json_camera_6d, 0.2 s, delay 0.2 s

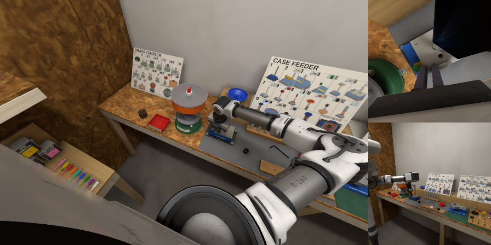R 192 42 762, 13 51 85, 77 49 -41, 13. Base. Camera 670, 0 -64 -77
{"arm": {"position": [0.192, 0.042, 0.762], "rotation": [0.628, -0.704, 0.333, 0.768, 0.490, -0.412], "gripper": 0.013}, "base": [0.000, 0.000, 0.000]}

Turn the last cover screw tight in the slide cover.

{"arm": {"position": [0.190, 0.042, 0.763], "rotation": [0.156, -0.869, 0.469, 0.987, 0.119, -0.108], "gripper": 0.009}, "base": [0.000, 0.000, 0.000]}
